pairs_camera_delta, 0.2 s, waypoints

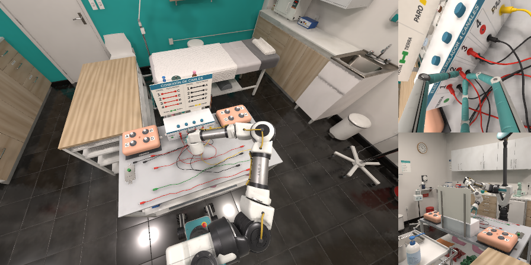R -80 20 1054, -23 -23 95, 20 94 28, 16, tips 0 -22 199, 8 7 200, -8 7 200. Base. Camera 975, 0 -55 -84

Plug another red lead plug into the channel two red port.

position x=-2 y=-9 z=+1 rotation rx=+0.2 ry=-0.1 rz=+0.0 grip=-14 index index_x=-9 index_y=-3 index_z=-3 middle middle_x=+8 middle_y=-3 middle_z=-3 | base forward=+0 left=+0 turn_left=+0.0
